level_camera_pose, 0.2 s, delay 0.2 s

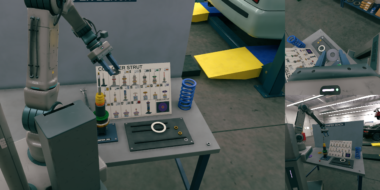R -86 649 998, 64 71 -31, -44 0 -90, 42. Base. Camera 1053, 4 62 79, 100 -6 0
R479662500564571469456500410042 B500500500

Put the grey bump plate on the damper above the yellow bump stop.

R462659498565571472460500408037
